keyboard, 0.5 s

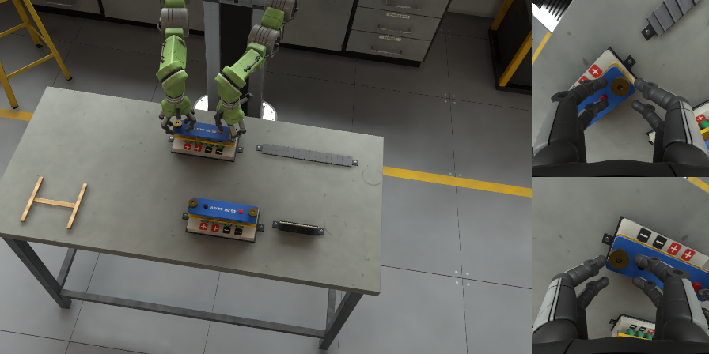R -207 1438 1105, 0 100 1, 96 -1 27, 36, tips 19 -26 147, 18 26 146, -18 26 147, -18 -26 147. L -31 1434 1090, 0 100 1, 62 0 -79, 37, tips 19 26 147, 18 -26 146, -18 -26 147, -18 26 147. Base. Camera 1548, 5 84 53, 100 -6 0

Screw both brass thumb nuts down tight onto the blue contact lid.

R> f5 L> d9 s6 q60 x1
